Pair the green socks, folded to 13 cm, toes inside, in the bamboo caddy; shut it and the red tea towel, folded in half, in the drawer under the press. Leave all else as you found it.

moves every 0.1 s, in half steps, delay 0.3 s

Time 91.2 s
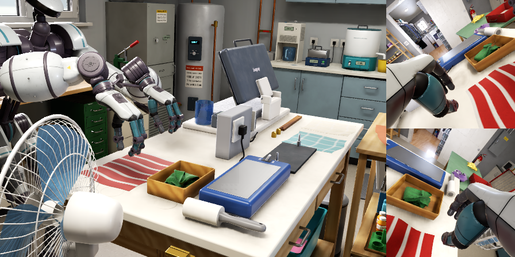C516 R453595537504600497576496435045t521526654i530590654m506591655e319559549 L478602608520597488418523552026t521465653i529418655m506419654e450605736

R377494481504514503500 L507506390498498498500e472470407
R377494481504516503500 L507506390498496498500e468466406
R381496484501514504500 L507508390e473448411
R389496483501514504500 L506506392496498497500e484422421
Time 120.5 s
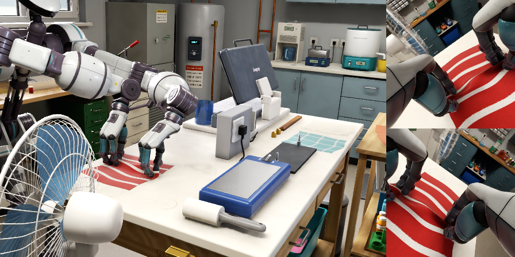C516 R437625585504600498458500409007t521539654i530566655m506568655e352529567 L469625566496600502560501580014t522465654i530433655m506428654e448570686

Rt502515496i499491497m500497498 Lt500492499m500505500
Rt502522493i499487495m500496497 L501510496t500491499m500505500
Rt502522493i499486494 Lt501493498i500503499m500501500
Lt501486496i499508497m500503498
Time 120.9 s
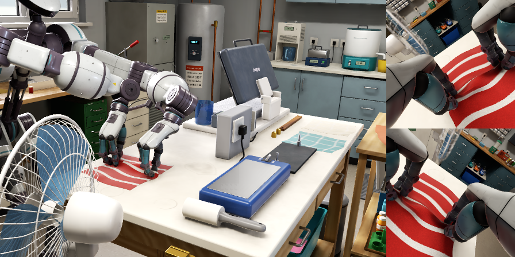C516 R437625584504600498458500409001t521541654i530562655m506562655e351529566 L469625565496600502560501580005t521461654i530438655m506434654e448569686

Lt502479493i499513495m501504497
Lt502477493i499514495m501505498
hold
R498506498 L502508498
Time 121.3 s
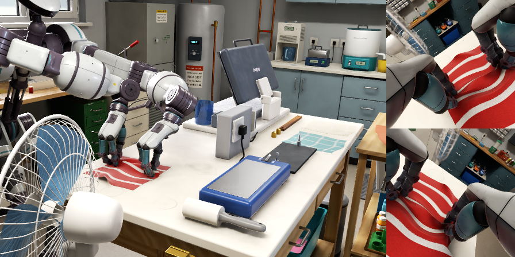C516 R437625584504600498458500409000t521544654i531562655m506561653e351529566 L468625565496600502560501580002t521459654i530438655m506437654e448569685

R498494498e501488504 L502496498e500504502
R500480498 L502480498m500505497e504490503
R502466500 L502468500e508476503
R500458502 L502458502e508474503
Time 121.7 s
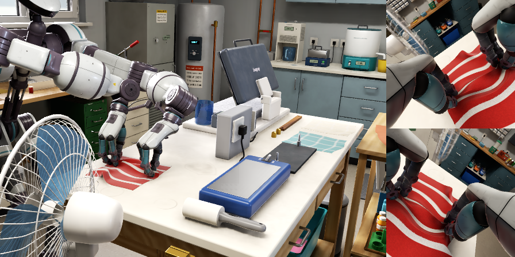C516 R437625584504600498458500409000t521544654i531563655m506561653e351529566 L468625565496600501560501580000t521459654i531440654m506437654e448569685

R498462502 L500462502
R500470500 L498468500
R500484498 L500484498
R500494498
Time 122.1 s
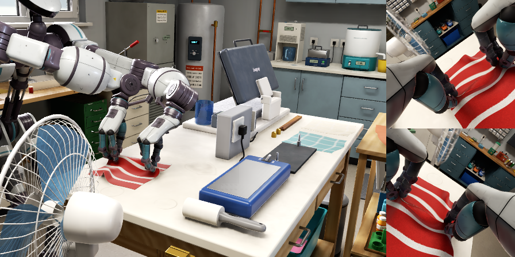C516 R437619583504600497458499409000t521545653i531563655m506560653e350525567 L469619565496600502560501580000t521458654i531441654m506437654e449565686

R500500500
hold
L500498500
hold
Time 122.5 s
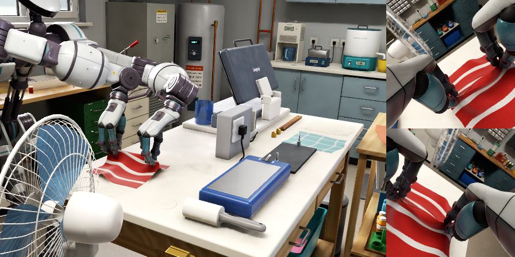C516 R436615583504600497459499409000t521545653i531563655m506560653e349523567 L469615565496600502560501580000t521458654i531441654m506437654e449564686

L500498502
R502502502
hold
hold
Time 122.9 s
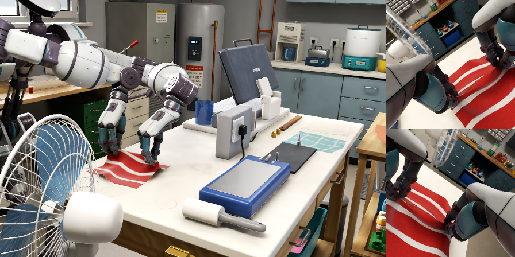C516 R436615584504600497458499409000t521545653i531563655m506560653e349523567 L469615565496600502560501580000t521458654i531441654m506437654e449564686

hold
hold
R498482500 L500482500
R498462500 L500462500500498500500
R498448500500498500500e490470502 L500446500
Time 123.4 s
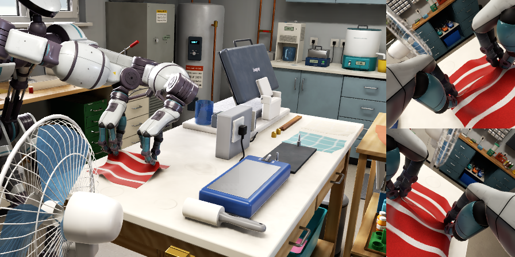C516 R437615584504600497458499409000t521545653i531563655m506560653e349523567 L469615565496600502560501580000t521458654i531441654m506437654e450564687

R498446500e488468502 L500446502500498500500
R498444498500498500500e488470502 L502444502500498500500
R498446498500498500500e488472502 L502442500
R500446498e488474502 L502446500500498502500
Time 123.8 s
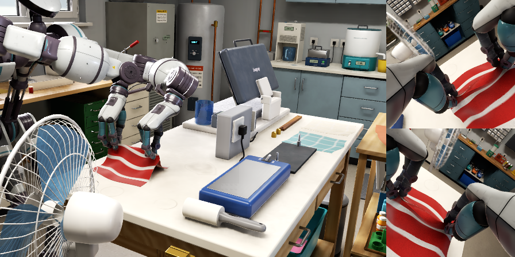C516 R436608584504600497459499409000t521545653i531563655m506560653e348520567 L469608565496600501559501581000t521458654i531441654m506437654e450561687

R500446500500498500500e489470504 L502446500
R500450500500498500500e489472504 L502450500500498500500
R498460500500498502500e493466509 L500460500
R498478500e497472510 L500480500
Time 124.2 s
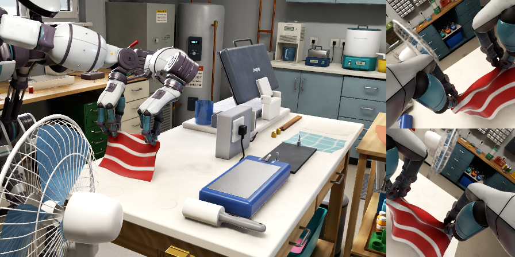C516 R436597583504600497460499408000t521545653i531563655m506560653e345514567 L469596565496600501558501581000t521458654i531441654m506437654e451555687

Re499484506
L502502500
hold
L500500500
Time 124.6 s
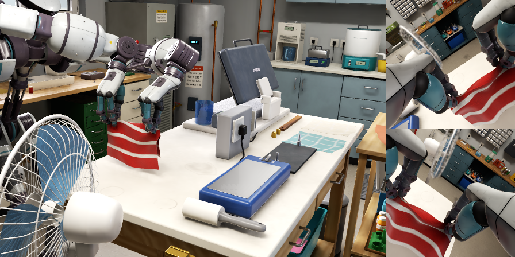C516 R436588583504600497461499408000t521545653i531563655m506560653e343507569 L469588565496600501557501582000t521458654i531441654m506437654e451550687

hold
hold
hold
hold
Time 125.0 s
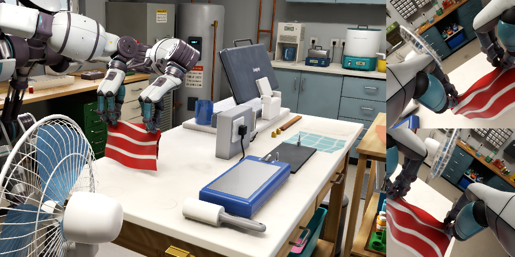C516 R436588583503600497461499408000t521545653i531563655m506560653e343507569 L469588565496600501557501582000t521458654i531441654m506437654e451550687

hold
hold
R497498506500492500500 L502498512500492500500
R494494511500486500500 L504494527500484500500
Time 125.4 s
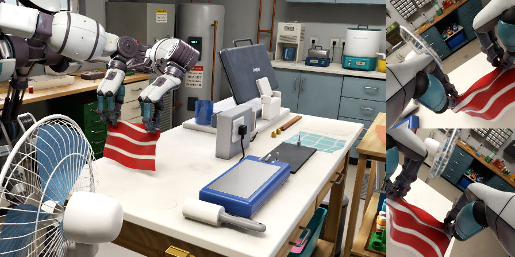C516 R436588583503600497461499408000t521545653i531563655m506560653e343507569 L469588565496600501557501582000t521458654i531441654m506437654e451550687

R493492517500478500500 L507492544500478500500
R493490521500474500500 L508488554500474500500e547498588
R490490523500470500500 L507488560500472500500e546494596
R491490521500470500500 L505488561500470502500e542490597
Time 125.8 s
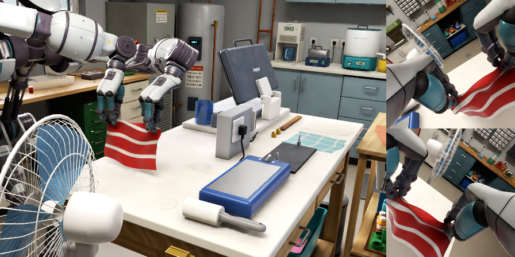C516 R435588584503600497466499406000t521545653i531563655m506560653e342506568 L469588568496600501552501585000t521458654i531441654m506437654e455551692

R493490521502470500500 L503490561500470502500e534494592
R495490521502470500500 L503490561500470500500e529492589
R497490522500470500500 L503488561498470500500e525488587
R497494522500470500500 L502490563500470502500e521486588
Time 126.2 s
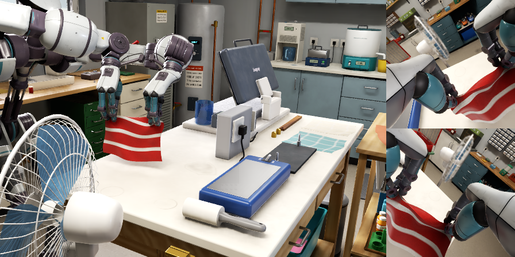C516 R434586589504600498486498401000t521545653i531563655m506560653e337504567 L470586580496600501534501594000t521458654i531441654m506437654e464550712

R498492524502470498500 L502488565500470502500
R498490524502470498500 L500490567500470500500
R500490526500468500500 L498490566500470500500
R504492527500468500500e483494495 L498490568502470500500
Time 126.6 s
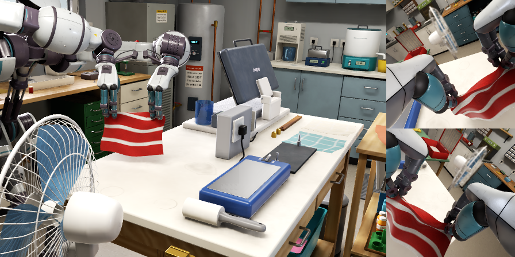C516 R433584593504600499508498400000t521545653i531563655m506560653e333503565 L470584592496600499513501599000t521458654i531441654m506437654e469547730

R506494529500470500500 L499492571502470502500
R507494531502470500500 L499494573500470500500
R509496536502470500500 L499496575500470500500e499484575
R510494538502470500500 L497492574502470500500e497482574
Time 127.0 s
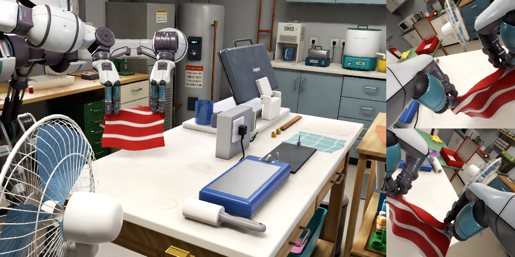C516 R433582598504600500528499404000t521545653i531563655m506560653e329503564 L470582605496600498493502600000t521458654i531441654m506437654e471544747

R512494540500470500500e500498500 L496492576502470500500e493484572
R515496545500470500500e506496503 L498496581502470500500e489490573
R520496552500468498500e510496503 L499494585502470500500e488490575
R520502556502468500500e514504504 L498502591502470500500e484498576
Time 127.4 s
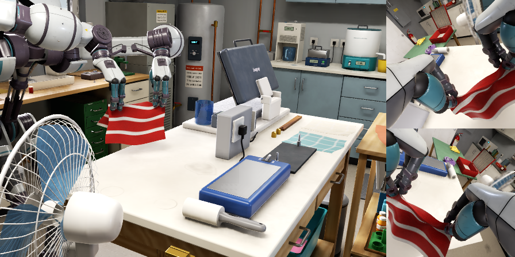C516 R435581606504600501550499414000t521545653i531563655m506560653e328503564 L469581622496600497468502595000t521458654i531441654m506437654e471541763

R522498556502470500500e517500507 L499498589500470500500e480496576
R523500558502470500500e523502508 L499500589502470500500e481496574
R525500561502470498500e525504508 L497498588502470500500
R525500561502470498500e527504510 L497498588502470500500
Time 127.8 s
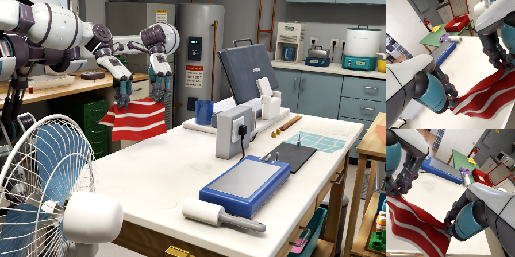C516 R439580617504600502569499427000t521545653i531563655m506560653e330502565 L469580640497600496448502585000t521458654i531441654m506437654e469540779

R525500561500470500500e529504510 L495498584502472500500
R526500557500472500500e530504513 L494498578502474500500
R521500546502478500500e523504510 L495500562502478500500
R515500533502484500500 L497500544502484500500
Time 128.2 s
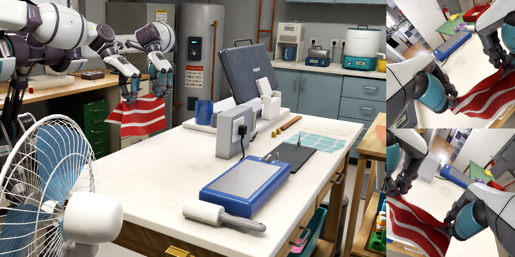C516 R444580630503600503583499444000t521545653i531563655m506560653e336502567 L468580659498600495430502571000t520458654i531441654m506437654e464539795

R508500515 L499500522
hold
hold
L500500500502500500500
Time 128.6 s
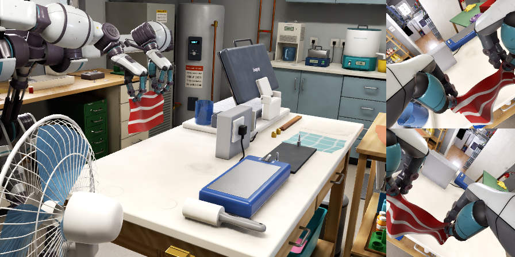C516 R448580640502600503591499459000t521545653i531563655m506560653e341503569 L467580672499600495419502559000t520458654i531441654m506437654e460540806

hold
hold
hold
hold
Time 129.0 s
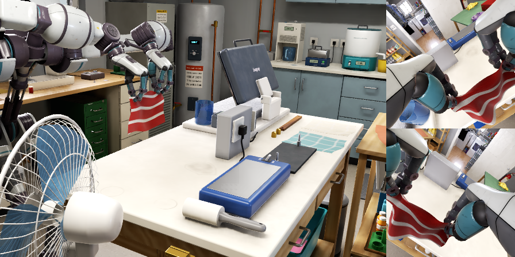C516 R448580640502600503591499459000t521545653i531563655m506560653e341503569 L467580673499600495419502558000t520458654i531441654m506437654e459540806

R505502521 L505502523
R509506548 L511506550
R516510581e559490537 L518510582
R519512602e575486554 L521514602
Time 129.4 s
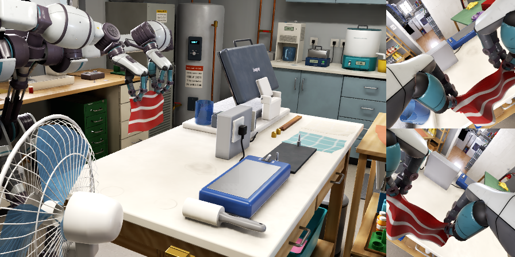C516 R448580640502600504591499459000t521545653i531563655m506560653e341503569 L467580673499600496419501558000t520458654i531441654m506437654e459540806

R521514613e583488563 L523516615
R521514614e586494570 L522516619
R523514613e584494576 L523514617
R521516613e581498579 L521516614
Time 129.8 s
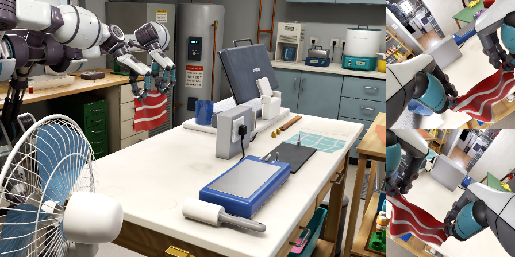C516 R451582655502600504591499459000t521545653i531563655m506560653e353502577 L470582687499600496419502558000t520458654i531441654m506437654e451542821

R517520614e577504581 L517518616502500500500
R511524613500498498500e570506582 L513522615
R504532608e565510581 L505532612
R494536604e561520576 L496536607
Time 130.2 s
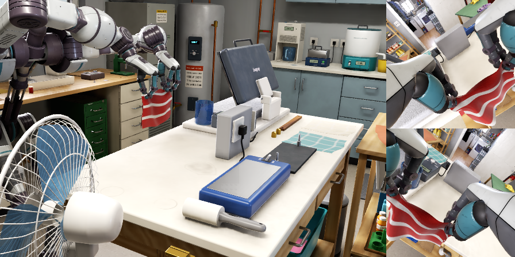C516 R456585679502600504591500459000t521545653i531563655m506560653e371501593 L474585712499600495419502558000t520458654i531441654m506437654e432546843

R485544599e566568559 L487544601
R480550594e568612545 L481550596
R476556589e565638540 L478552592
R474556589e558650547 L476554591e391508538
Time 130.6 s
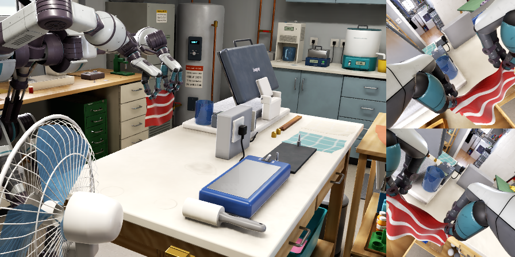C516 R457592702502600504592499460000t521545653i531563655m506560653e385503611 L475591735499600496419501558000t520458654i531441654m506437654e410549859

R472556589e550648558 L474554593e392508534
R472556589e540618569 L474556593e395506526
R474556587e531602574 L474556589e402500521
R476562579e524590570 L475560583502500500500e413498515
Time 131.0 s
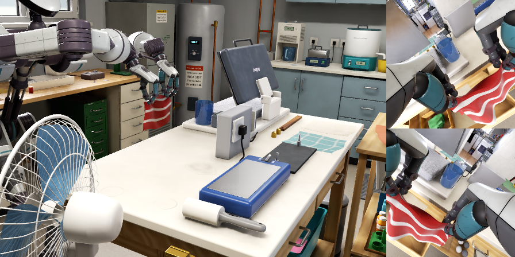C516 R452602722503600504592499460000t521545653i531563655m506560653e398529620 L471602754498600496419501558000t520458654i531441654m506437654e387551869

R481568558e512598554 L482568562e440500511
R488574537e498612536 L490574541e467500503
R493578517e487624518 L497576520e492502501
R497576504e479620507 L501572508e506504499
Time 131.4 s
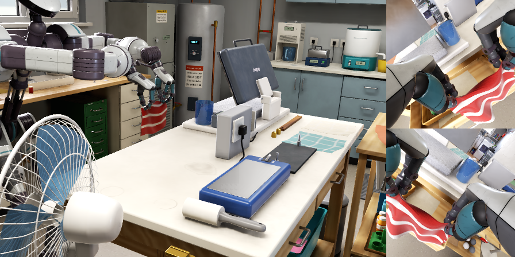C516 R447614740503600504592499460000t521545653i531563655m506560653e405552635 L465614773499600496419501558000t520458654i531441654m506437654e366551873

R499566496e474604500 L500562502e512506498
R499552496e476582500 L500550500e512506498
R499532496e484548500 L500528500
hold
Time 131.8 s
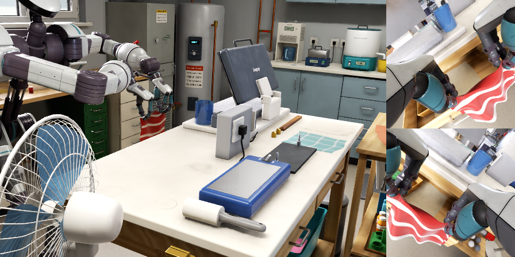C516 R445629746502600504592499460000t521545653i531563655m506560653e404576641 L463630778498600496419501558000t520458654i531441654m506437654e362552873

L502500500
hold
hold
hold
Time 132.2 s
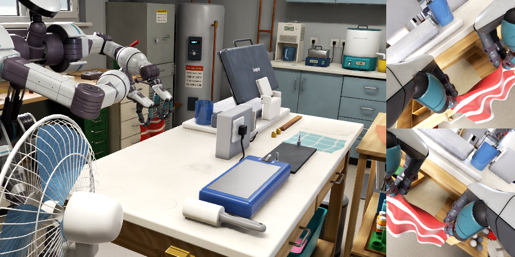C516 R445636746503600504592499460000t521545653i531563655m506560653e400587641 L463636778498600496419501558000t520458654i531441654m506437654e364552873

hold
hold
hold
hold
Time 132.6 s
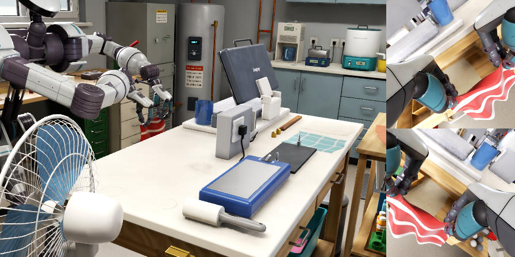C516 R445636746503600504592499460000t521545653i531563655m506560653e400587641 L463636778498600496419501558000t520458654i531441654m506437654e364552873

R516512486e489522492 L518508491
R532522475e480542487 L535520481
R543532468e476548484 L548528475
R546534467e474552486 L548532475
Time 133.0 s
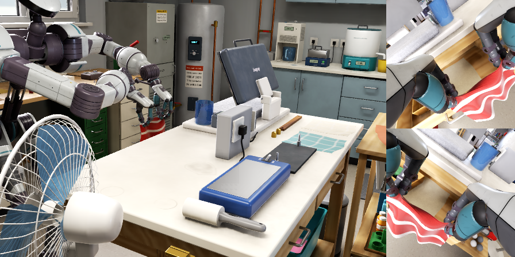C516 R445636746503600504592499460000t521545653i531563655m506560653e400587641 L463636778498600496419501558000t520458654i531441654m506437654e364552873

R546536467e478540485 L546530475
R541536468 L544532476
R537540469 L542536478
R535544471498500498500e481528489 L537540481498500498500
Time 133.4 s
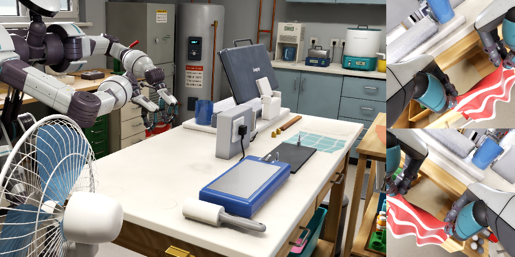C516 R453641741502600504592499460000t521545653i531563655m506560653e396597639 L471642774498600496419501558000t520457654i531441654m506438654e376554871

R530548474e474546496 L535544485e545510485
R526550478498500498500e476544496 L530546486499500496500e543512484
R524552477e474544498 L528548486
R524550477499498496500e471546502 L528548488
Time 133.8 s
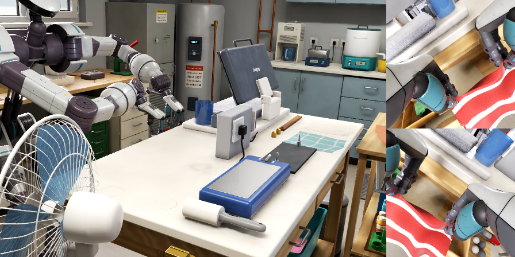C516 R461649736503600504591499460000t521545653i531563655m506560653e393601638 L480649769498600496419501558000t520457654i531441654m506438654e389555868

R524552477499500496500e476538500 L528546488499500496500e554488478
R524552477497500495500e484524498 L528546486499500494500e554484476
R526544478493500491500e482526501 L528542486495500491500e548492477
R528538476492500487500e475536504 L532534487492500487500e535504481
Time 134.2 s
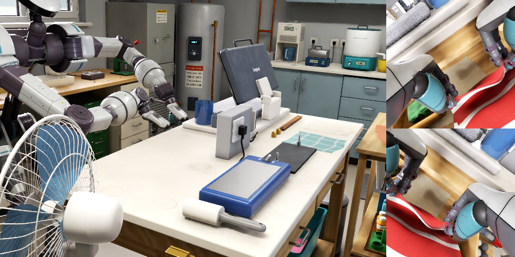C516 R467659733504600503592498460000t521545653i531563655m506560653e388611639 L485660766499600495419502558000t520457654i531441654m506438654e398557864

R526528478491498482500i498485494e473540506 L530524486491500480500e520514489
R524520477487498480500e475536504 L528516486491500478500e507524495
R522516477487500480500e479528505 L524512488491500480500e500528498
R519514481489500482500e481524503 L522508491491500482500e503522496
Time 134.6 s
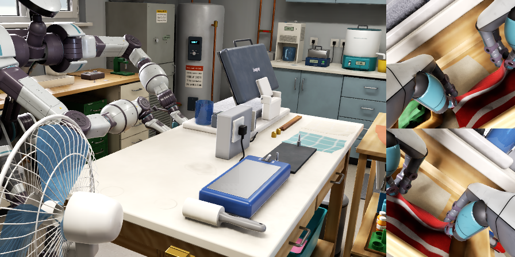C516 R473668730509600500591491460000t521545653i531563655m506560653e384617641 L491668763505599491419509558000t520457654i531441654m506438654e408555860

R519510483490500484500e484520502 L521506493492500485500e509508495
R515508484492500485500e486518502 L521506493492500485500e518496491
R517508482490500484500e484518502 L522504491492500485500e529488484
R519510481488500484500e481520503 L524504489491500482500e536484479
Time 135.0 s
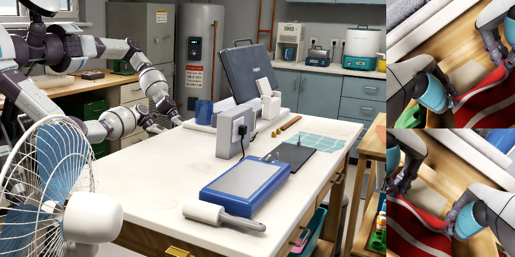C516 R477671727521598493589478461000t521546653i532563655m506560653e380623643 L496671760517598486421522557000t520457654i531441654m506438654e410559858

R521510479489500482500e481524505 L526506488491500480500e540486474
R521508479489500482500e481522505 L526504488491500482500e543488472
R519510481490500484500e481520503 L522504489490500484500
R512508486492498489500e486514502 L515502492492500487500
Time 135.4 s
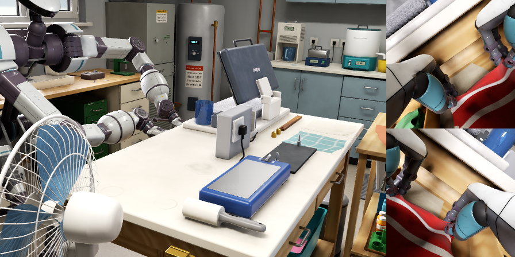C516 R482671725531594488586466462000t521546653i532564655m506560653e378627644 L500672758527594480424533555000t520457654i531441654m506437654e415557855

L509500495
hold
R499504492
hold
